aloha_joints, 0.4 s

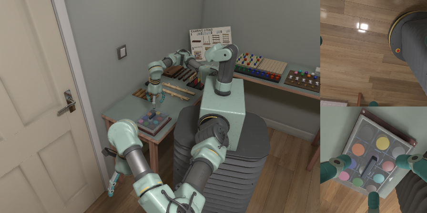R joints 87 54 -81 127 -132 120 52, 404 -248 143, 5 -3 -100, -94 34 -6, 69, tips 0 -43 147, 37 21 147, -36 21 146. L joints 133 82 -105 126 -121 139 -76, 306 403 265, 0 -1 -100, 35 -94 0, 142, tips 0 82 147, 71 -41 147, -71 -41 147. Torso joints 331. Base. Camera 70 852 966, 21 -77 -60, -97 -25 -2
[2.324, 1.427, -1.836, 2.198, -2.115, 2.421, -1.324, 1.00, 0.000, 0.082, 0.147, 0.071, -0.041, 0.147, -0.071, -0.041, 0.147, 1.522, 0.950, -1.413, 2.220, -2.300, 2.092, 0.903, 0.48, 0.000, -0.043, 0.147, 0.037, 0.021, 0.147, -0.036, 0.021, 0.146, 0.331, 0.000, 0.000, 0.000]

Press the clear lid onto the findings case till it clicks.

[2.323, 1.426, -1.837, 2.196, -2.116, 2.419, -1.325, 1.00, 0.000, 0.082, 0.147, 0.071, -0.041, 0.147, -0.071, -0.041, 0.147, 1.621, 1.117, -1.411, 2.149, -2.191, 2.147, 0.651, 0.49, 0.000, -0.043, 0.147, 0.037, 0.022, 0.147, -0.036, 0.022, 0.146, 0.331, 0.000, 0.000, 0.000]
